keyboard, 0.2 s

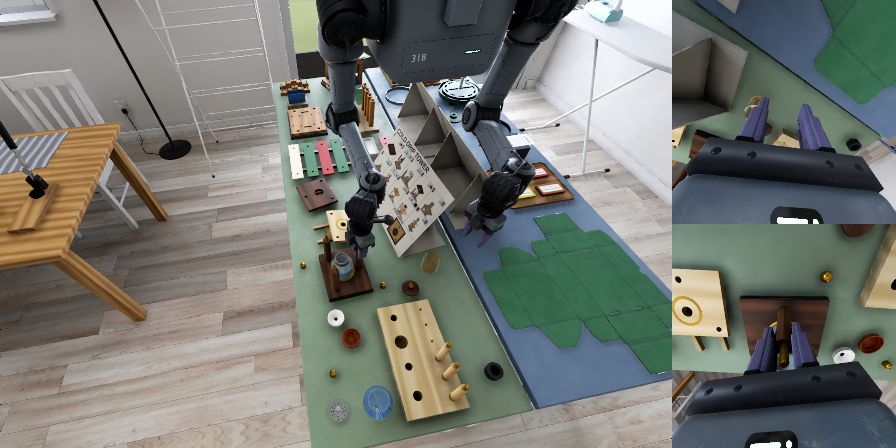R 48 845 560, 0 100 0, 42 1 -91, 24. L 399 780 563, 0 100 0, 55 0 -83, 42. Base. Camera 974, -3 78 62, 100 3 0

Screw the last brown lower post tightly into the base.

R> w1 e24 x24
